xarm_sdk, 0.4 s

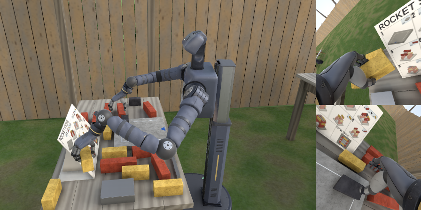R 560 -151 158, -1 -1 -100, 98 21 -2, 73, tips 15 2 124, 21 90 125, 4 90 125, -12 91 122, -28 92 108. L 598 454 213, 1 1 -100, -91 -41 -2, 44, tips 16 -15 124, 20 -74 126, 4 -74 125, -13 -74 121, -27 -73 109. Base. Camera 199 1432 951, 5 -90 -43, -100 -5 0
right.set_servo_cartesian([559.7, -151.4, 157.9, -179.1, 0.2, 101.9])
right.set_gripper_position(645)
right.move_thumb(15.1, 2.4, 124.4)
right.move_index(21.3, 90.2, 125.4)
right.move_middle(4.2, 90.3, 125.2)
right.move_ring(-12.3, 90.5, 121.6)
right.move_little(-28.1, 92.4, 108.1)
left.set_servo_cartesian([598.3, 454.0, 212.6, -179.1, 0.4, -66.1])
left.set_gripper_position(391)
left.move_thumb(16.2, -14.7, 124.3)
left.move_index(20.3, -73.9, 125.6)
left.move_middle(3.6, -73.7, 125.2)
left.move_ring(-12.7, -73.6, 121.4)
left.move_little(-26.8, -73.5, 109.3)
base.move(0.0, 0.0, 0.0)

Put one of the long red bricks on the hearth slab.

right.set_servo_cartesian([653.3, -175.8, 152.1, -179.8, 0.1, 101.2])
right.set_gripper_position(642)
right.move_thumb(15.0, 3.4, 124.4)
right.move_index(21.2, 90.4, 125.4)
right.move_middle(4.3, 90.6, 125.2)
right.move_ring(-12.3, 90.4, 121.8)
right.move_little(-28.1, 92.5, 108.5)
left.set_servo_cartesian([534.3, 382.2, 254.4, -179.6, -0.1, -68.8])
left.set_gripper_position(258)
left.move_thumb(17.3, -46.8, 116.0)
left.move_index(20.1, -56.2, 121.4)
left.move_middle(4.2, -63.6, 122.2)
left.move_ring(-12.4, -69.9, 120.8)
left.move_little(-26.6, -72.9, 109.2)
